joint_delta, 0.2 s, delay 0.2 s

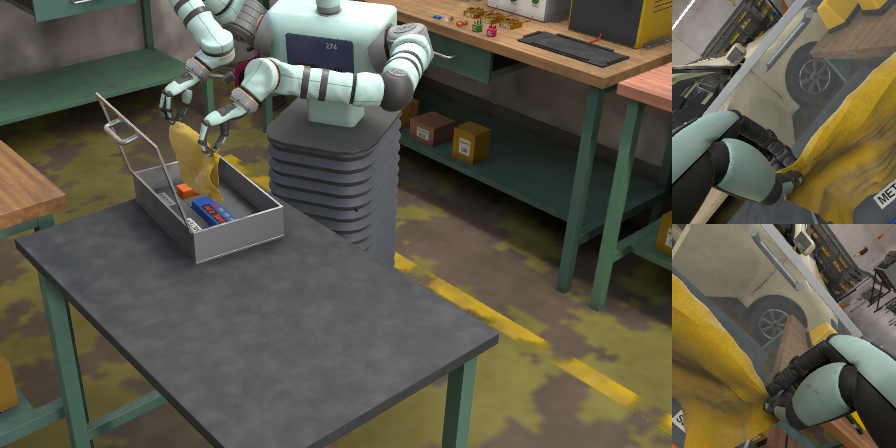R joints 142 61 -131 131 -139 89 -76, 477 -230 1046, 17 -12 -98, 79 -58 21, 0, tips 13 33 104, 19 44 105, 3 43 104. L joints 92 33 -63 86 76 -69 60, 598 -64 1046, 18 -12 -98, -79 58 -21, 1, tips 13 -35 103, 18 -47 104, 3 -50 105. Torso joints 230. Base. Camera 2135 793 1865, -81 -30 -50, -35 94 1

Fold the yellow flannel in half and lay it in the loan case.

R467477545575527516580500t501509497i499493497m500499499 L474559478631539432582499t501494498i500505498m500501499 B500500500
